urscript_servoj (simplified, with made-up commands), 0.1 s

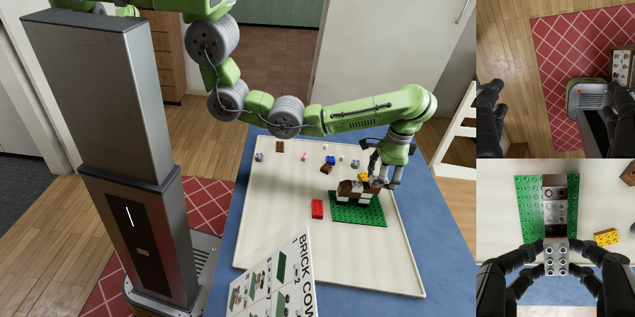R joints 88 14 54 46 117 151 18, 96 -701 985, 0 -1 -100, 98 19 0, 24, tips 18 -19 145, 18 21 146, -18 21 145, -18 -19 145. L joints 21 -10 87 35 121 147 -170, 490 359 997, 0 0 -100, 0 -100 0, 126, tips 18 74 147, 18 -74 147, -18 -74 147, -18 74 147. Torso joints 744. Base. Camera -614 -493 1580, 72 23 -65, 32 -95 1
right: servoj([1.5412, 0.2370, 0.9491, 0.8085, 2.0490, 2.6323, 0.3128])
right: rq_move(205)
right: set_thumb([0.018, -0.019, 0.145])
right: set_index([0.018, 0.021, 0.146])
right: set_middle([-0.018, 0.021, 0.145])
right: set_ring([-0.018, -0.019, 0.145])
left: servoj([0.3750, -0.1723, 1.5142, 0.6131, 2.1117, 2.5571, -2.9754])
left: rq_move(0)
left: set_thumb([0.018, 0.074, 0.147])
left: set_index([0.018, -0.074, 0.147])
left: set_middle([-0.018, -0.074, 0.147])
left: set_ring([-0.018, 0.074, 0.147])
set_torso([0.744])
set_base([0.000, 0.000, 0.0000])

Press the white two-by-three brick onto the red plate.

right: servoj([1.5428, 0.2177, 0.9284, 0.8347, 2.0657, 2.6127, 0.3287])
right: rq_move(235)
right: set_thumb([0.018, 0.010, 0.129])
right: set_index([0.018, -0.022, 0.119])
right: set_middle([-0.018, -0.021, 0.120])
right: set_ring([-0.018, 0.022, 0.120])
left: servoj([0.3736, -0.1727, 1.5162, 0.6123, 2.1099, 2.5586, -2.9755])
set_base([0.000, 0.000, 0.0005])
